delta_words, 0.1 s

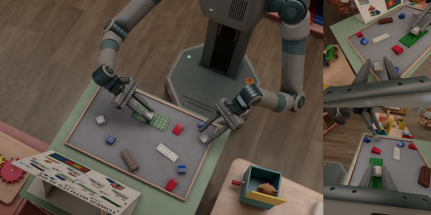R -36 1533 683, 70 60 -38, -48 0 -88, 30. L 199 1524 583, -62 68 -39, -52 0 85, 45. Base. Camera 2365, 1 91 42, 100 -1 0

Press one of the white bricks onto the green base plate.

R right 6 down 5 away 2 ccw 2 close 10 L right 0 B500500500
